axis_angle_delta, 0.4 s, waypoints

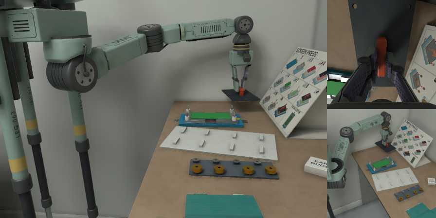R 657 495 94, 0 0 -100, 92 39 0, 15. Base. Camera 762 -627 339, -36 89 -29, 93 36 -4

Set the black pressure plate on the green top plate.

position: -3.0 -7.1 3.6; rotation: -0.01 0.01 1.00 28.6; gripper: 0.7
base: 0.0 0.0 0.0
